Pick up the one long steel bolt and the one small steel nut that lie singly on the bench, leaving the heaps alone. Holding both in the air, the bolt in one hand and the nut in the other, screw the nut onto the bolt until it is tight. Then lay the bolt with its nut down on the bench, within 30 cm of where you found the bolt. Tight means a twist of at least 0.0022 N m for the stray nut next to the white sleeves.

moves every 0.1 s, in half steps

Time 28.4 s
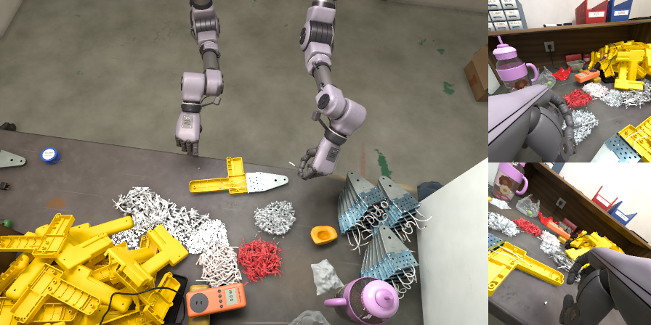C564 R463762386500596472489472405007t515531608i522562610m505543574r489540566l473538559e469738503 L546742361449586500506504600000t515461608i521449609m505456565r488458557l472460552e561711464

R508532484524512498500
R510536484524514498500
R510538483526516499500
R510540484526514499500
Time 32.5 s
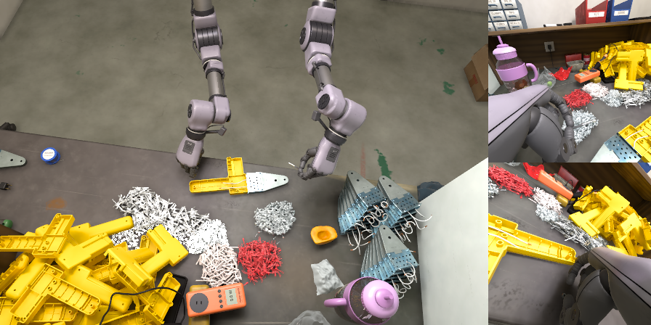C564 R462780380500600500463500407007t515531608i522562610m505543574r489540566l473538559e472733484 L546742361449586500507504600000t516461608i521449609m505456565r488458557l472460552e561711464

R500502500500492500500
R499504502500480500500
R499506504502474501500
R499506504500470500500
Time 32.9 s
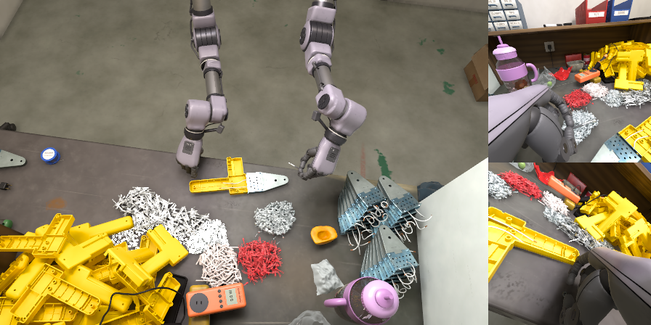C564 R462781380499600500474500403007t515531608i522562610m505543574r489540566l473538559e470734485 L546742361449586500507504600000t516461608i521449609m505456565r488458557l472460552e561711464

R499506502500476500500
R499508502
R500506500
R500506500
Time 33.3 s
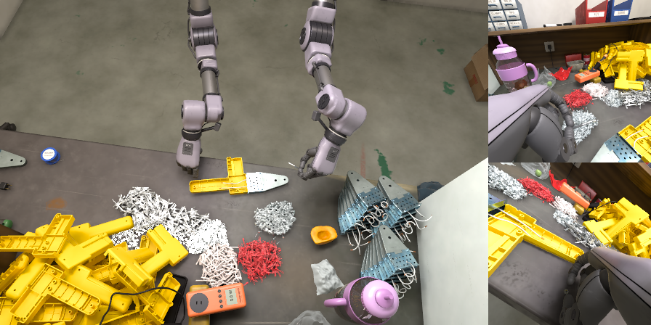C564 R462782380499600500485500401007t515531608i522562610m505543574r489540566l473538559e468734485 L546742361449586500507504600000t516461608i521449609m505456565r488458557l472460552e561711464

R500506500
hold
R500504500
R500504500
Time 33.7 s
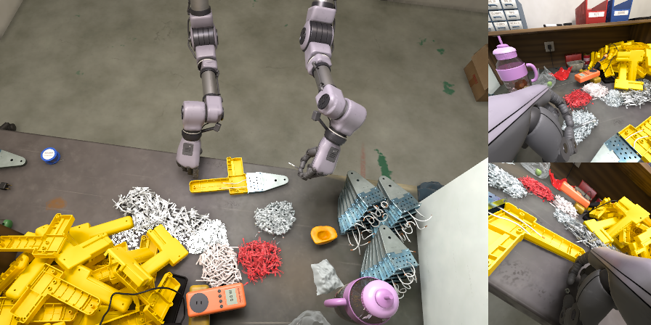C564 R462783380499600500485500401007t515531608i522562610m505543574r489540566l473538559e468734485 L546742361449586500507504600000t516461608i521449609m505456565r488458557l472460552e561711464

R500500500
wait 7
R500502500
hold
Rt500501500
R500504500t500505500i499496500
hold
R500502500i499495500
R499502502t500502500i499496500
